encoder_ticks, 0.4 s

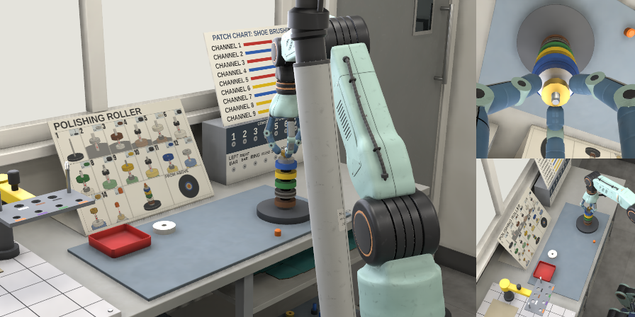R joints 27 24 73 5 74 -117, 489 -245 985, 0 0 -100, 2 100 0, 30, tips 0 -23 146, 20 12 146, -20 11 146. Torso joints 163. Base. Camera -673 877 1457, 74 -61 -29, -64 -77 0
2359,2319,2876,2107,2886,716,30,0,-23,146,20,12,146,-20,11,146,163,0,0,2048

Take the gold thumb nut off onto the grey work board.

2358,2322,2871,2105,2892,1299,34,0,-24,146,22,13,146,-22,12,146,163,0,0,2048
